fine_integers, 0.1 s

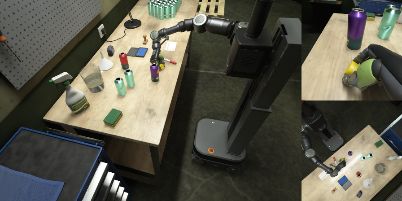R 519 -67 896, -55 22 -81, 37 93 0, 17, tips 17 33 114, 17 81 113, 7 50 62, -12 48 56, -26 45 52. Camera 260 869 1661, 24 -61 -75, -96 -28 -8
51928,-6723,89605,-4750,-24692,-1550,1658,1674,3263,11387,1697,8077,11302,655,5006,6239,-1182,4763,5625,-2575,4490,5167

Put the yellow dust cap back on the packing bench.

51978,-6782,89525,-4750,-24711,-1544,125,1702,4087,11158,1691,7848,11301,647,5006,6194,-1184,4765,5627,-2561,4486,5180
